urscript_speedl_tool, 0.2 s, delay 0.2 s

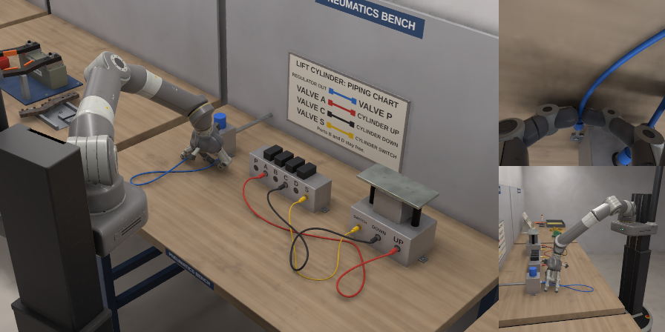R -123 1391 2159, 15 94 31, -81 -6 59, 2, tips 0 -16 157, 30 116 164, 0 9 159, -30 97 175. Base. Camera 1401, 0 54 84, 100 0 0

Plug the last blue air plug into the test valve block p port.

speedl(in_tool([-0.005, -0.011, -0.116, 0.03, -0.03, 0.04]), a=5)
rq_move(255)
set_thumb([0.000, -0.016, 0.015])
set_index([0.000, -0.025, 0.018])
set_middle([0.000, 0.029, 0.026])
set_ring([0.000, -0.014, 0.010])
set_base([0.000, 0.000, 0.00])
